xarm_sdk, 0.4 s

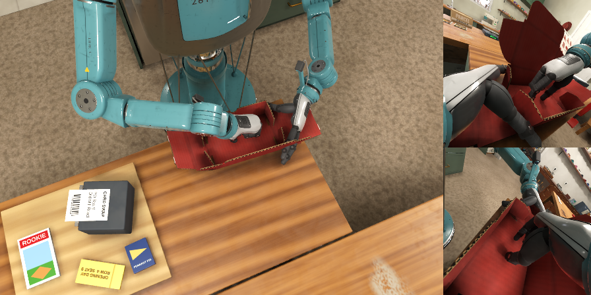R 443 -38 17, 0 -1 -100, 10 100 -1, 20, tips 14 20 124, 16 68 124, 7 43 73. L 448 28 21, -13 -92 -37, -99 14 -1, 96, tips 14 33 112, 24 -142 98, 4 -149 105. Base. Camera 784 -237 930, -34 13 -93, 37 93 -1
right.set_servo_cartesian([442.6, -38.3, 16.9, -179.6, 0.2, 174.5])
right.set_gripper_position(181)
right.move_thumb(14.4, 19.9, 124.0)
right.move_index(15.7, 67.6, 124.3)
right.move_middle(6.6, 43.1, 72.6)
left.set_servo_cartesian([447.8, 28.2, 20.6, -177.8, -68.1, -100.3])
left.set_gripper_position(850)
left.move_thumb(13.8, 32.7, 112.2)
left.move_index(23.7, -142.4, 98.5)
left.move_middle(4.0, -149.2, 105.0)
base.move(0.0, 0.0, 0.0)

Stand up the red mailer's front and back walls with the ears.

right.set_servo_cartesian([441.6, -42.1, 2.1, -179.1, -0.2, 174.4])
right.set_gripper_position(178)
right.move_thumb(14.7, 21.8, 124.1)
right.move_index(15.4, 70.9, 125.4)
right.move_middle(6.5, 43.2, 72.8)
left.set_servo_cartesian([452.4, 23.9, 21.8, -174.9, -68.0, -102.3])
left.move_thumb(14.9, 27.5, 113.4)
left.move_index(20.4, -106.7, 122.8)
left.move_middle(4.0, -111.8, 122.1)
base.move(-0.1, 0.0, 0.0)
